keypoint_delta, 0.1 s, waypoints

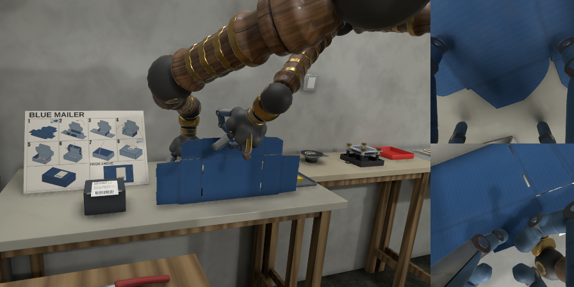R 55 247 1007, -38 61 70, -58 -74 34, 15, tips 0 0 178, 34 0 132, 0 34 132, -34 0 133. L -95 432 1141, -4 100 5, 63 6 -77, 195, tips 0 109 179, 110 0 179, 0 -110 179, -110 0 179. Base. Camera 457, 1 24 97, 100 -5 0

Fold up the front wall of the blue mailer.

R515510452505504499499497502t500499501i500500500m500500500r500500500 L503505499494506504495495503t500499500m500500500r500500500 B500500500
